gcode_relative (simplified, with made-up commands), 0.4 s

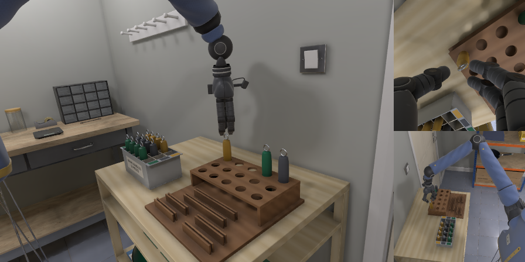R 721 -580 195, 6 6 -100, -74 -67 -8, 30, tips 0 -27 176, 15 25 178, -15 25 178. Base. Camera 67 -1084 432, 68 67 -28, 68 -73 -10

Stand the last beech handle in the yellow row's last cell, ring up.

G91 G1 X0.9 Y-0.3 Z-38.9 A0.0 B0.0 C0.0 S28.6
M100 (thumb) 0.0 1.6 0.0
M100 (index) 0.0 -2.1 0.0
M100 (middle) 0.0 -2.0 0.0
